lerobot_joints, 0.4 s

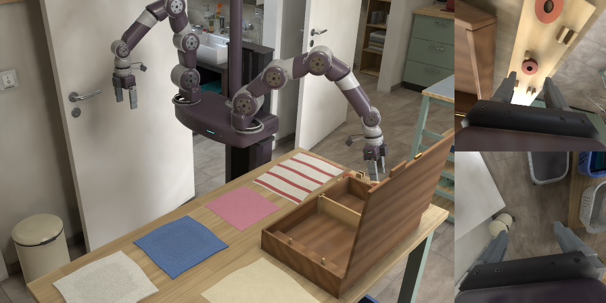R joints 13 -5 13 122 0 50 -13, 325 -251 235, 0 0 -100, 0 100 0, 94. L joints 117 42 11 87 10 25 -26, -156 653 76, -5 26 -97, -99 -16 1, 56. Torso joints 752. Base. Camera 1259 1303 953, -62 -63 -47, -72 70 0
{"right_j1.pos": 13.4, "right_j2.pos": -4.5, "right_j3.pos": 12.7, "right_j4.pos": 121.8, "right_j5.pos": 0.0, "right_j6.pos": 50.1, "right_j7.pos": -13.5, "right_grip.pos": 100, "left_j1.pos": 116.8, "left_j2.pos": 42.3, "left_j3.pos": 11.2, "left_j4.pos": 86.8, "left_j5.pos": 10.0, "left_j6.pos": 25.4, "left_j7.pos": -26.1, "left_grip.pos": 60, "t1.pos": 751.7, "forward.pos": 0.0, "left.pos": 0.0, "turn_left.pos": 0.0}

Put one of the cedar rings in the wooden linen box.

{"right_j1.pos": 13.4, "right_j2.pos": -4.5, "right_j3.pos": 12.7, "right_j4.pos": 121.8, "right_j5.pos": 0.0, "right_j6.pos": 50.1, "right_j7.pos": -13.5, "right_grip.pos": 100, "left_j1.pos": 116.7, "left_j2.pos": 43.3, "left_j3.pos": 11.9, "left_j4.pos": 86.5, "left_j5.pos": 10.5, "left_j6.pos": 24.0, "left_j7.pos": -26.6, "left_grip.pos": 60, "t1.pos": 751.7, "forward.pos": -0.1, "left.pos": 0.2, "turn_left.pos": 0.0}
